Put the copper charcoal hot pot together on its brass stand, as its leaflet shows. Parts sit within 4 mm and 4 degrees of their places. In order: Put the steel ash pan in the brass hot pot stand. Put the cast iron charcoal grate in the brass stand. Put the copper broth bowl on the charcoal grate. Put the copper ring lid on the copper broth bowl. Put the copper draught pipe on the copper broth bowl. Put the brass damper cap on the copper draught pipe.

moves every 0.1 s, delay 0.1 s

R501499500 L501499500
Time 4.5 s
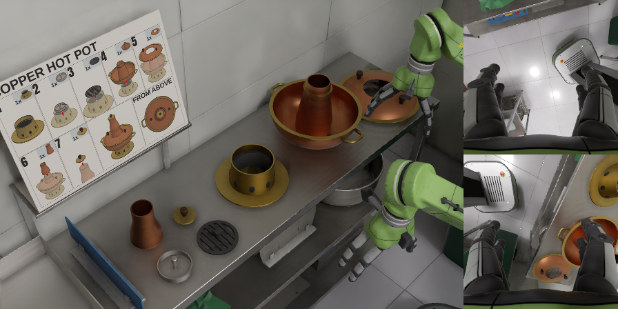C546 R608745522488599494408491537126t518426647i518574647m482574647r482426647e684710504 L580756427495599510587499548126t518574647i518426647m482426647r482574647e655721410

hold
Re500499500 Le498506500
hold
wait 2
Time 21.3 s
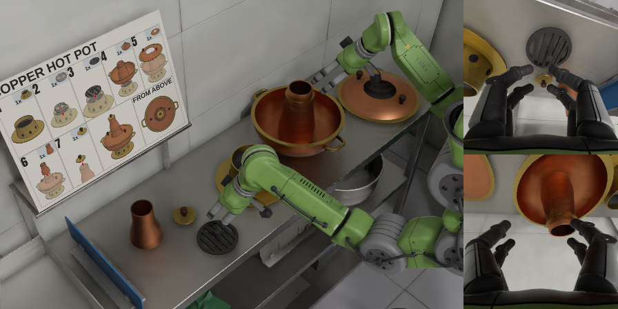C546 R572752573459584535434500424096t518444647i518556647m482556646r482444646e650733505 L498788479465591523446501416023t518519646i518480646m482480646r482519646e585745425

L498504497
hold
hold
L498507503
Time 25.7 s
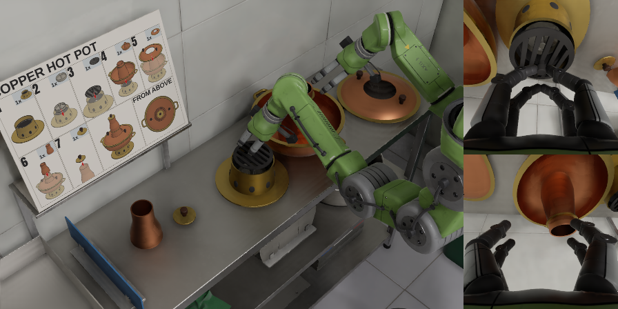C546 R572752574459584535434500424096t518444647i518556647m482556646r482444646e650733505 L515777531463591521449500414010t518514646i518488646m482495646r482506645e579736453

hold
hold
L500499498
hold
hold
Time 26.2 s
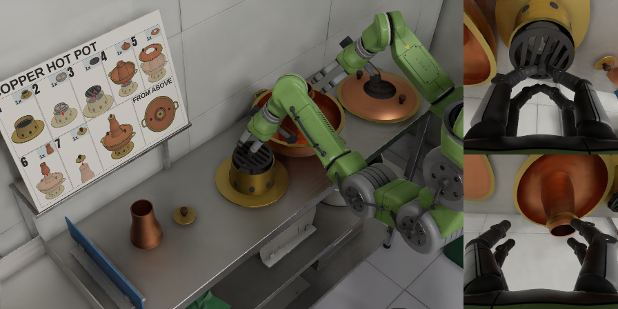C546 R572752574459584535434500424096t518444647i518556647m482556646r482444646e650733505 L515778531463591522449500414010t518514646i518488646m482495646r482506645e579736453

hold
L501503498
L501509498501500500500
L501512498
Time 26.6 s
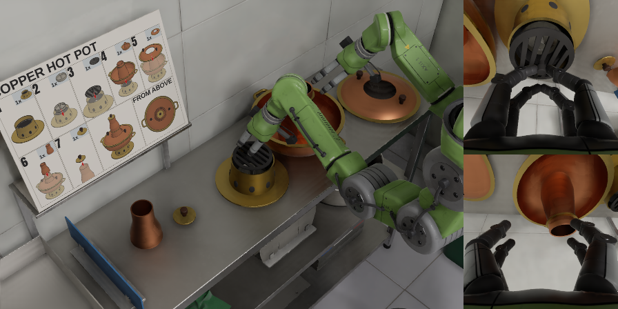C546 R572752574459584535434500424096t518444647i518556647m482556646r482444646e650733505 L515778531463590522449500414010t518514646i518488646m482495646r482506645e579736453

L501512499
L501511499
L501509499
L501507499
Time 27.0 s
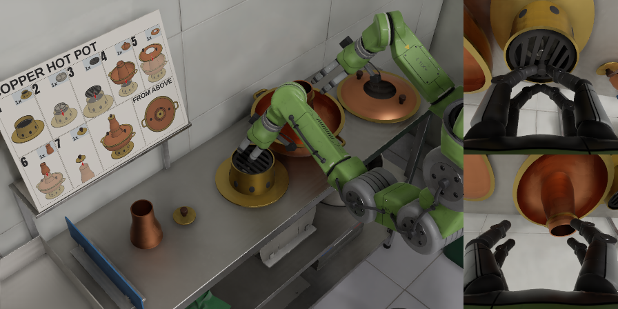C546 R572752574459584535434500424096t518444647i518556647m482556646r482444646e650733505 L515784531463590522449500414010t518514646i518488646m482495646r482506645e579738452

L501505499
hold
L501500498
hold
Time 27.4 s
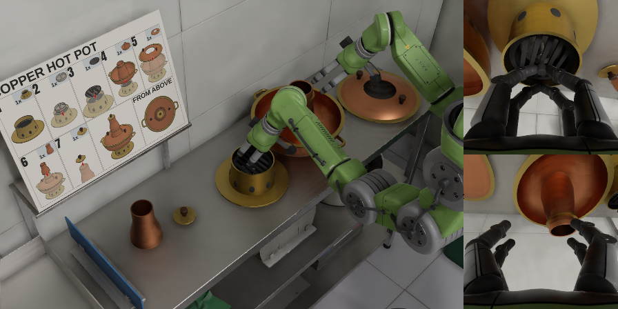C546 R572752574459584535434500424096t518444647i518556647m482556646r482444646e650733505 L515786531463590523449501414010t518514646i518488646m482495646r482506645e579739452

hold
Lt500493497i500510496m500509496r500491496
Lt501500500i500501500m500501500r500499500
Lt500501500i500499500m500499500r500501500
Lt500502500i500499500m500499500r500501500
Lt500502500i500498500m500498500r500502500
Lt500503500i500498500m500498500r500502500
Lt500504500i500494500m500490500r500510500
Li500496500m500489500r500510500
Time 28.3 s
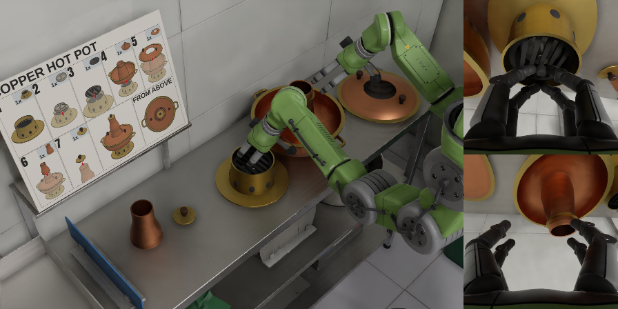C546 R572752574459584535434500424096t518444647i518556647m482556646r482444646e650733505 L515787530463590522449501414017t519517646i518485646m482492646r482509646e579739452

Lt500501500
hold
R499499498 L501497499r500502500
R490498492 L505488496m500499500
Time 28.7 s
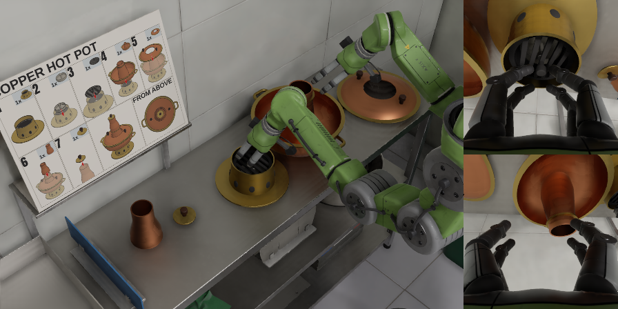C546 R572752574459584535434500424096t518444647i518556647m482556646r482444646e650733505 L515787530463590522449501414023t519520646i518481646m482482646r482518646e579739452

R480498485 L507479492t500503500i500496500m500496500r500504500
R471500482501500501500 L498477485t500509500i500491500m500490500r500509500
R468506484 L485481477500499500500t500514500i500486500m500486500r500514500
R473516494 L471486469t500516500i500483500m500483500r500517500
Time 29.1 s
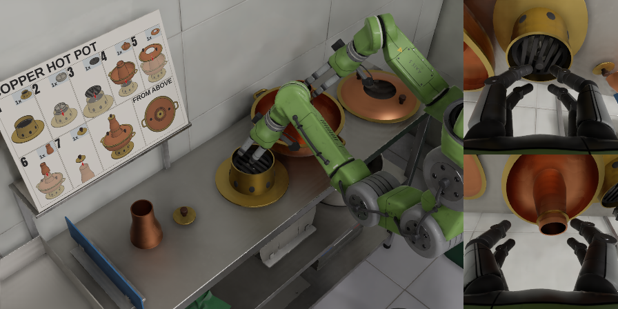C546 R565752569459584536434500424096t518444647i518556646m482556646r482444646e646733505 L516780527463590523449501414030t519523646i518477647m482478646r482522646e580738449

R480524504t500506500i500497500m500497500r500503500 L463490465500498500500t500515500i500484500m500484500r500516500
R485527509t500508500i500495500m500495500r500505500 L459492463
R489525510t500506500i500495500m500495500r500505500 L459492463499498500500
R492519508t500502500i500495500m500495500r500505500 L459492463
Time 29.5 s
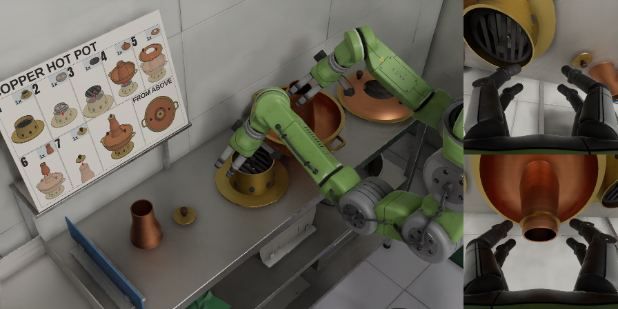C546 R555761569459584536434500425088t518449647i518553646m482553646r482447646e641735507 L502775514463590522451501413067t519542646i518459647m482459647r482540646e575738444

R495511505i500495500m500495500r500505500 L459492464
R499505502i500495500m500495500r500505500 L459493463500498501500
Rt500502500i500495500m500495500r500505500 L459493463
R501499500t500503500i500495500m500495500r500505500 L459494463500498500500
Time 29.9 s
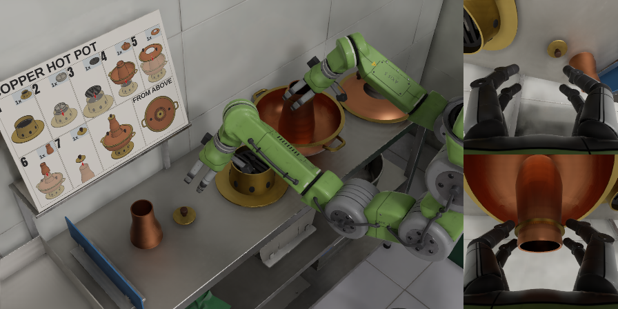C546 R552767572459584536435500424081t518451647i518547646m482547646r482453646e640736508 L484772499463590521452501412070t519543646i518457647m482457646r482542646e567736441

Rt500504500i500495500m500495500r500505500 L459494464
Rt500503500i500495500m500495500r500505500 L459495465499498500500
Rt500503500i500495500m500495500r500505500 L460498466
Rt500504500i500495500m500495500r500505500 L466502474500498501500
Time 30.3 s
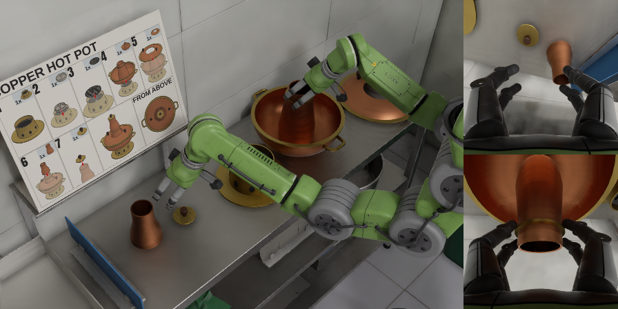C546 R552767572458584536435500424071t518455647i518542646m482542646r482458646e640736508 L466771483463591520454501411070t519543646i518457647m482457646r482542646e557731437

Rt500505500i500499500m500495500r500500501 L476507484
Rt500501500i500499500m500499500r500501500 L488505493
Rt500514499i500480497m500481497r500521497 L497501498
Rt500528494i500461489m500463489r500540488
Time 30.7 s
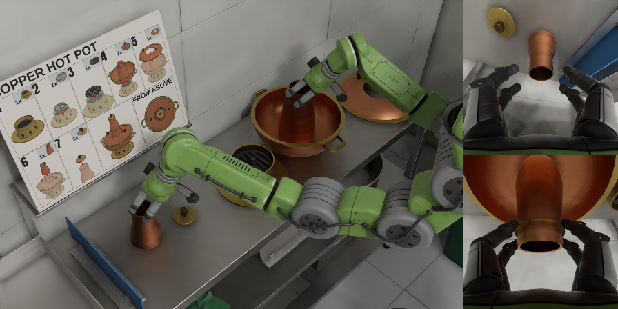C546 R552767572458584536434500424068t518456647i518540646m482539647r482458647e640736508 L454773476462591519456501410070t519543646i518457647m482457646r482542646e549728435

Rt500537489i500450480m500451480r500551480
hold
Rm500451479
hold
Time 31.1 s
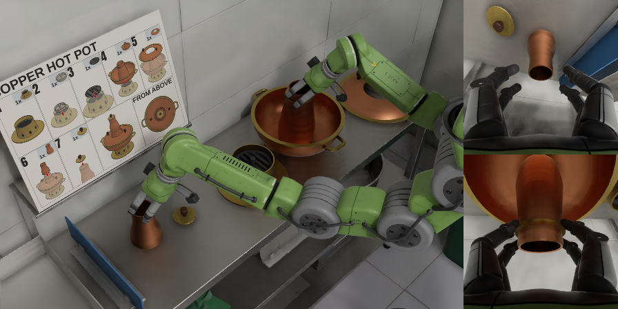C546 R552767572458584536434500425062t519460646i518538646m482537646r482461646e640736508 L454773476462590519456500410070t519543646i518457647m482457646r482542646e549728435

Rt499533490
hold
hold
hold
L502499500
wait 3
R500490498
R498480495500499500500
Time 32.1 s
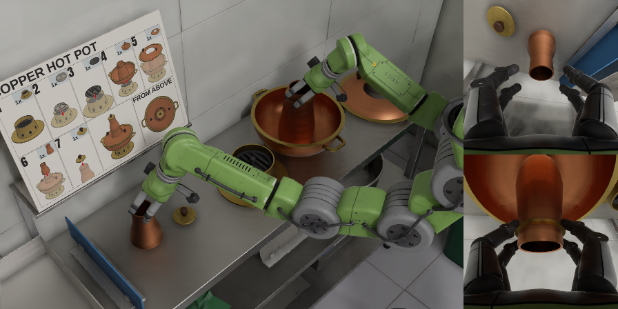C546 R552767572458583536434500425062t519460646i518538646m482537646r482461646e640736508 L454773476462590519456500410070t519543646i518457647m482457646r482542646e550728435

R493466489
R488455482
R484449473
R480452468
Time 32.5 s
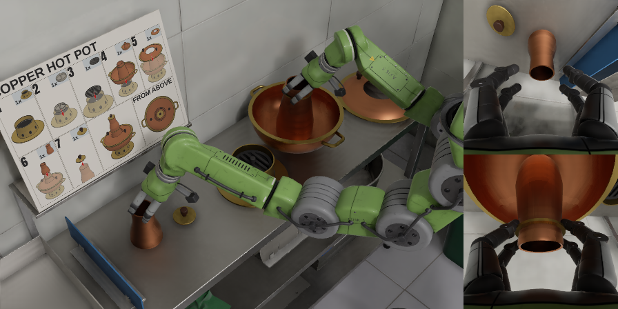C546 R549758568459584535435500424062t519460646i518538646m482537647r482462647e637733508 L454773476462590519456500410070t519543646i518457647m482457646r482542646e550728435

R476459466501499501500
R473467464
R472473462500499501500
R472479460
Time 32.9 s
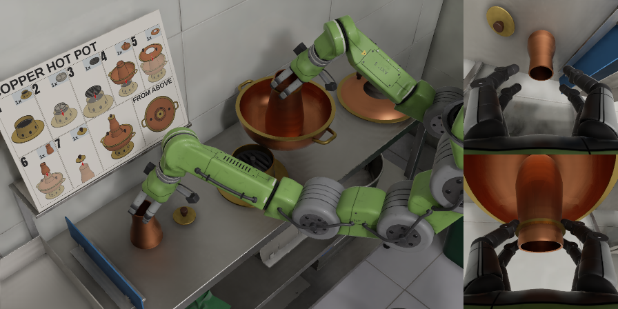C546 R539744555459584536435500424062t519460646i518538646m482537647r482462647e629726506 L454773476462590519456500410070t519543646i518457647m482457646r482542646e550728435

R473485459500499501500
R473488459
R476493462
R480497467500499501500
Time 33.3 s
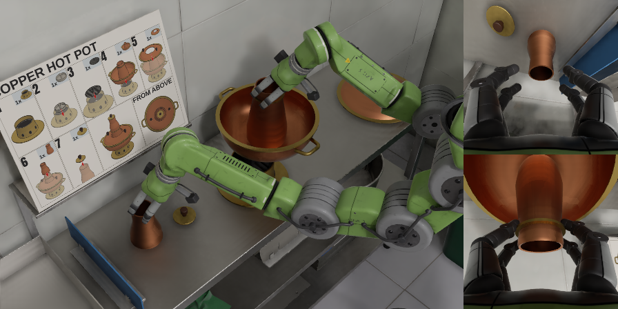C546 R526739538458584535436500423062t519461646i518538646m482537647r482462647e620722501 L454773476462590519456500410070t519543646i518457647m482457646r482542646e550728435

R487503477
R493506487
R499504496t499533491i501450480m501450479r501549480
R502497499i501451480m501451479r501549480
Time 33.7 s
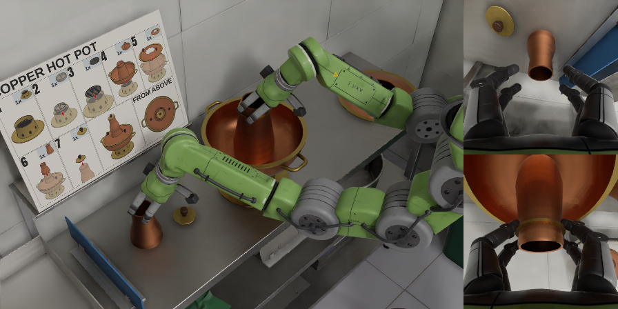C546 R518742528458584535436500423062t519461646i518538646m482537647r482462647e615721497 L454773476462590519456500410070t519543646i518457647m482457646r482542646e550728435

Ri501451480m501451479r501549480
Ri501451480m501451479r501549480
Ri501451480m501451479r501549480
Ri501451480m501451479r501549480
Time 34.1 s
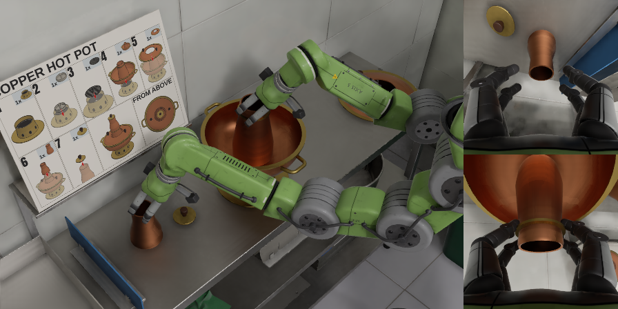C546 R518743528458584535436500423062t520461646i518538646m482537647r482462647e615722497 L454773476462590519456500410070t519543646i518457647m482457646r482542646e550728435

R504494499i501451480m501451479r501549480
R505493499i501451480m501451479r501549480
Ri502451480m502451478r502549479
Ri502451480m502451478r502549479
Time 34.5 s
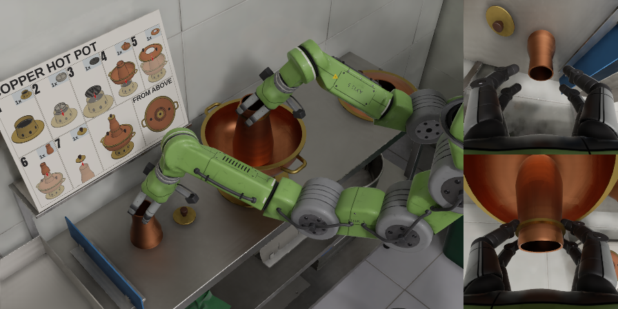C546 R518743528458584535436500423062t520461646i518538646m482537647r482462647e616722497 L454773476462590519456500410070t519543646i518457647m482457646r482542646e550728435

Ri502451480m502451478r502549479
Ri502451480m502451478r502549479
R503497500i502451480m502451478r502549479
R504502501i502451480m502451478r502549479
R504506501i502451480m502451478r502549479
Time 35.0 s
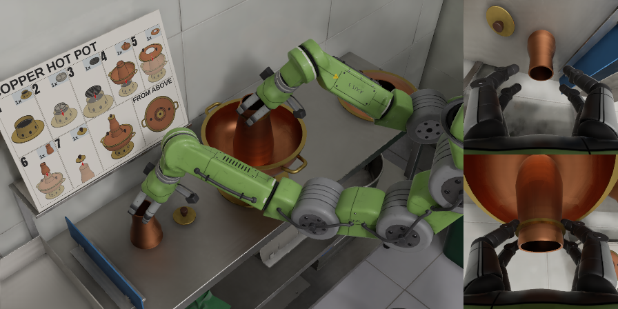C546 R518743528458584535436500423062t520461646i518538646m482537647r482462647e616722497 L454773476462590519456500410070t519543646i518457647m482457646r482542646e550728435

R504508500i502451480m502451478r502549479
R503506500i502451480m502451478r502549479
R503504499i502451480m502451478r502549479
R503501499i502451480m502451478r502549479
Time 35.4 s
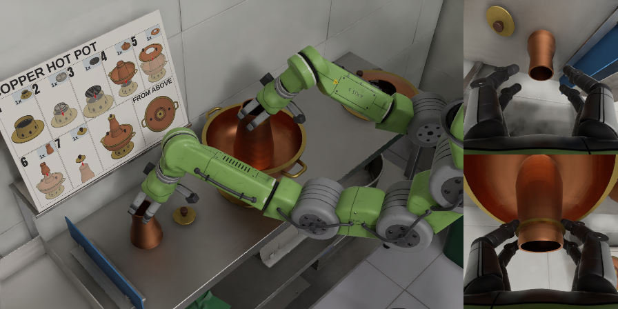C546 R519748528458584535436500423062t520461646i518538646m482537647r482462647e617724497 L454773476462590519456500410070t519543646i518457647m482457646r482542646e550728435

Ri502451480m502451478r502549479
Ri502451480m502451478r502549479
Ri502451480m502451478r502549479
Ri502451480m502451478r502549479
R502499500499500500500t499520496i502468492m502468491r502532491
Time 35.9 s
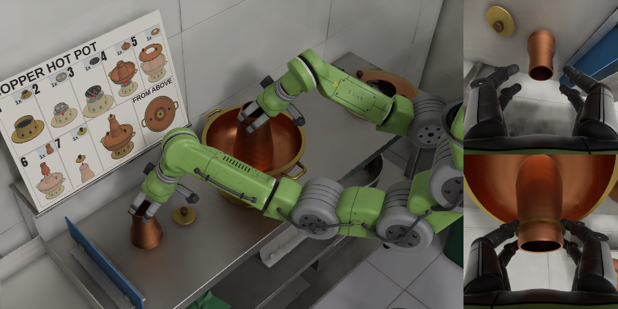C546 R519749528457584535436500423062t520461646i518538646m482537647r482462647e617725497 L454773476462590519456500410070t519543646i518457647m482457646r482542646e550728435

Rt500504500i500494500m500494500r500506500
R503498499500500500500t500499500i500501500m500501500r500499500
Rt500499500i500501500m500501500r500498500
Rt500499500i500501500m500501500r500498500
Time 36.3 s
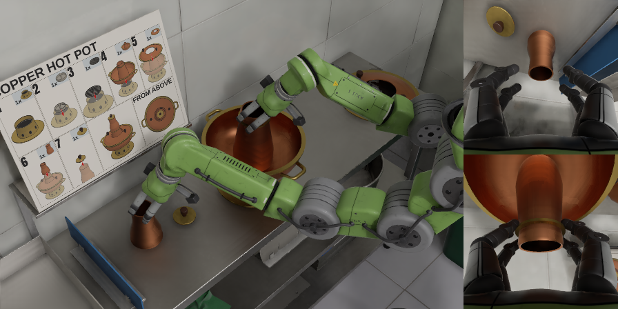C546 R519749528457584534436499423066t520458646i518540647m482540647r482460647e617725497 L454773476462590519456500410070t519543646i518457647m482457646r482542646e550728435

Rt500498500i500501500m500502500r500498500
Rt499494500i500507500m500508500r500493500
Rt499487500i500514500m500514500r500488500
Rt499488500i500515499m500513500r500488500
Rt499494500i500508499m500508499
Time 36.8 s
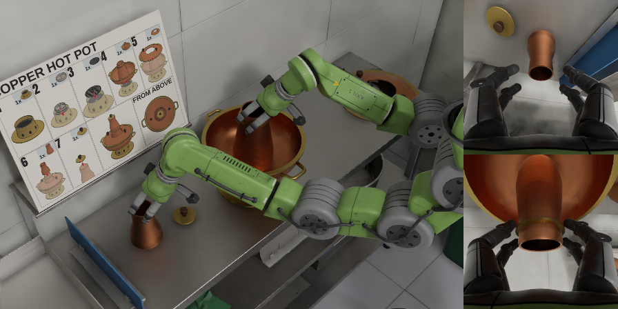C546 R519749528457584534436499423081t519451646i518548647m482547647r482453647e617725497 L454773476462590519456500410070t519543646i518457647m482457646r482542646e550728435

hold
Ri500499500
hold
R502500500
hold
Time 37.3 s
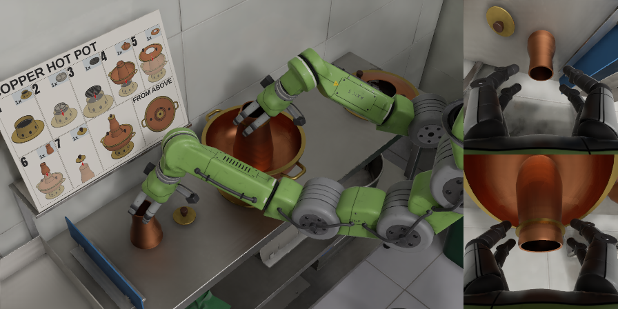C546 R519749528457584534436499423094t518445647i518555646m482555646r482445647e617725497 L454773476462590519456500410070t519543646i518457647m482457646r482542646e550728435

hold
hold
R508488496
R514476491
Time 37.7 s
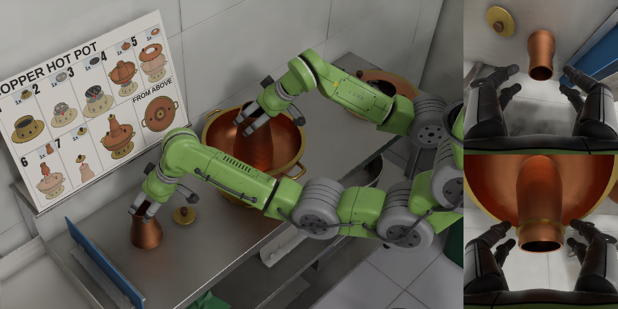C546 R519749528458584534436499423094t518445647i518555646m482555646r482445647e617725497 L454773476462590519456500410070t519543646i518457647m482457646r482542646e550728435

R520470489
R521472491499501499500
R515482495
Re496501500
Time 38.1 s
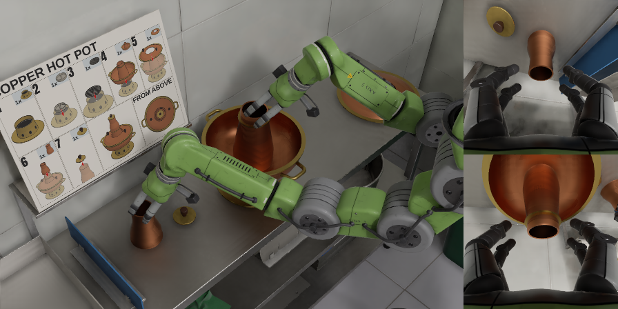C546 R526738524457584534436499423094t518445647i518555646m482555646r482445647e620723496 L455773476462590519456500410070t519543646i518457647m482457646r482542646e550728435

R501499500e491511501 Le499493501
Re489515501 Le500490500
hold
hold
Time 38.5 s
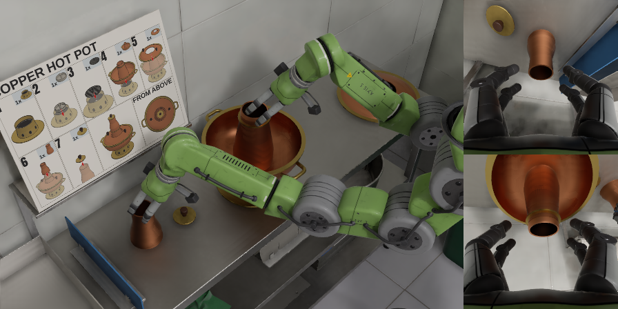C546 R526737524458584534436499423094t518445647i518555646m482555646r482445647e618726496 L454773476462590519456500410070t519543646i518457647m482457646r482542646e550726435

R503498500
R510500504t500505500i500495500m500495500r500503500
R526501513500501499500t500510500i500489500m500489500r500509500
R541504522499501499500t500511500i500487500m500487500r500511500
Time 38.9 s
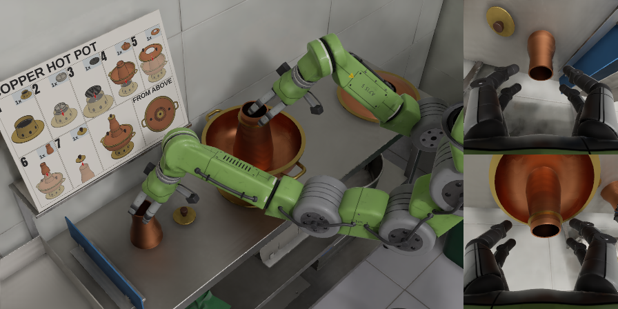C546 R529737525458584534436499423089t518448647i518552646m482553646r482447647e618727496 L454773476462590519456500410070t519543646i518457647m482457646r482542646e550727435

R548508527498501499500t500508500i500487500m500487500r500511500
R549513529498501498500t500505500i500488500m500488500r500511500
R548517530499502497500t500504500i500488500m500488500r500512500
R547519529t500505500i500488500m500488500r500512500
